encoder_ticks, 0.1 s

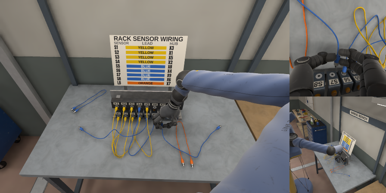R joints 93 56 -119 99 -55 12 40, 711 -372 58, -6 28 -96, -4 96 28, 4, tips 0 -15 158, 15 10 159, -15 13 160. Torso joints 842. Base. Camera 157 -264 853, 72 -1 -70, -2 -100 0
3110,2689,694,3177,1419,2180,2503,4,0,-15,158,15,10,159,-15,13,160,842,0,0,2048

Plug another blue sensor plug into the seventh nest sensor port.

3090,2669,700,3128,1438,2193,2478,0,0,-2,150,15,0,153,-15,1,154,842,0,0,2048
